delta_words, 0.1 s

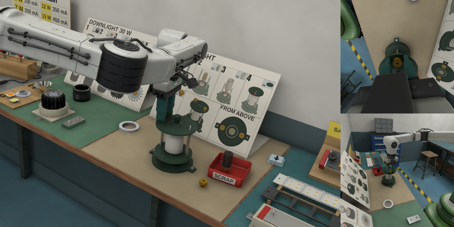R 37 549 1108, 0 100 0, 48 0 88, 35. Camera 1552, 4 44 90, 100 -10 0

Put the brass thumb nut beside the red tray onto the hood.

R up 3
